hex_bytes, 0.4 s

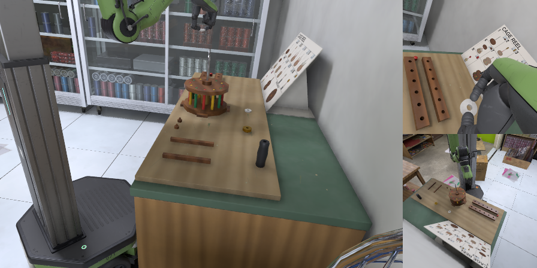R 16 154 1105, -2 100 3, 80 0 60, 11, tips 18 28 107, 18 63 108, 6 45 65, -10 42 58. Base. Camera 1169, 3 48 88, 100 -7 0

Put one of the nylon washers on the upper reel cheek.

800800800800800800EBB8008008008008008008008008008008008007FC8005CC
